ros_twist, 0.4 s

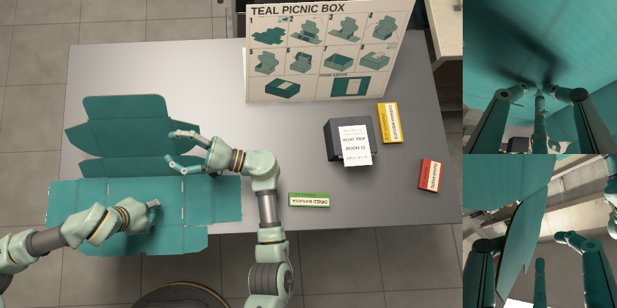R 681 -115 143, 28 96 10, -63 10 77, 57, tips 0 -40 148, 30 18 147, -30 18 147. L 528 -31 19, 20 -28 -94, 49 86 -15, 13, tips 0 14 145, 11 -7 146, -14 -8 146. Base. Camera 419 -253 1016, 25 -1 -97, -5 -100 0

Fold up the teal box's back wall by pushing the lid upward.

right_twist: {linear: {x: -0.075, y: 0.010, z: 0.015}, angular: {x: -0.31, y: -0.63, z: 0.11}}
right_gripper: {position: 0.054}
right_thumb: {thumb_x: 0.000, thumb_y: 0.006, thumb_z: -0.002}
right_index: {index_x: 0.000, index_y: 0.000, index_z: 0.000}
right_middle: {middle_x: 0.000, middle_y: 0.000, middle_z: 0.000}
left_twist: {linear: {x: 0.000, y: 0.000, z: 0.000}, angular: {x: 0.00, y: 0.00, z: 0.00}}
left_gripper: {position: 0.026}
left_thumb: {thumb_x: 0.000, thumb_y: 0.003, thumb_z: 0.003}
left_index: {index_x: 0.005, index_y: -0.001, index_z: 0.003}
left_middle: {middle_x: 0.000, middle_y: 0.000, middle_z: 0.000}
cmd_vel: {linear: {x: 0.000, y: 0.000}, angular: {z: 0.000}}
